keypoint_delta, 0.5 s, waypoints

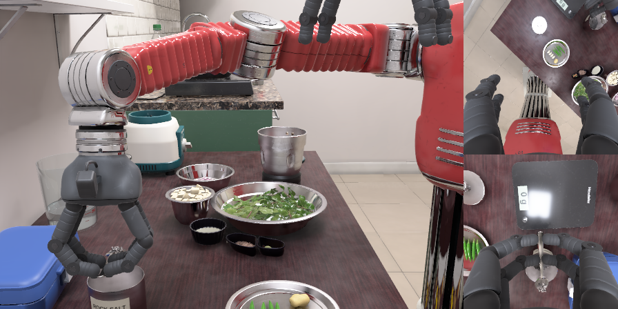R -161 290 509, -1 98 -19, -100 -3 -9, 4, tips 18 -10 130, 18 10 131, -18 9 131, -18 -9 130. L 153 7 531, 0 100 0, -69 0 72, 126, tips 18 74 147, 18 -74 147, -18 -74 147, -18 74 147. Camera 406, 0 26 96, 100 1 0

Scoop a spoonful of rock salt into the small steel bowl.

R505500551482503513490503519t500504499i500490493m500493496r500508494 L500500500
